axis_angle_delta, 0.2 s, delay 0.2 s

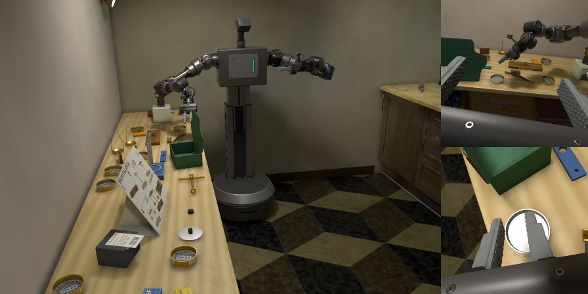R 519 -438 961, 69 -11 -72, -21 -98 -5, 26. L 454 170 1251, 1 -100 -7, -99 -1 -13, 110. Base. Camera 2851 -516 1637, -93 11 -35, 13 99 -3

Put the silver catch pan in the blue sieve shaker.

right position: 0.7 3.7 -6.3; rotation: -0.42 0.85 0.31 4.4
left position: 0.0 0.0 0.0
base: 0.0 0.0 0.0
